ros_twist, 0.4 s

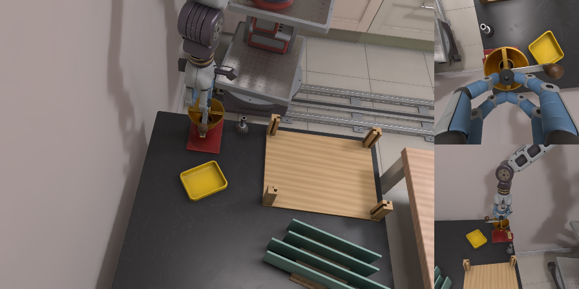R 829 -81 184, 0 0 -100, 100 8 0, 20, tips 18 -17 146, 18 18 146, -18 5 141, -18 -5 141. Base. Camera 1398 95 929, -52 -11 -85, -29 96 6

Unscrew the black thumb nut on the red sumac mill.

twist: {linear: {x: 0.032, y: 0.021, z: 0.000}, angular: {x: 0.00, y: -0.02, z: 2.24}}
gripper: {position: 0.005}
thumb: {thumb_x: 0.000, thumb_y: 0.000, thumb_z: 0.000}
index: {index_x: 0.000, index_y: 0.000, index_z: 0.000}
middle: {middle_x: 0.000, middle_y: 0.000, middle_z: 0.000}
ring: {ring_x: 0.000, ring_y: 0.000, ring_z: 0.000}
cmd_vel: {linear: {x: 0.000, y: 0.000}, angular: {z: 0.000}}
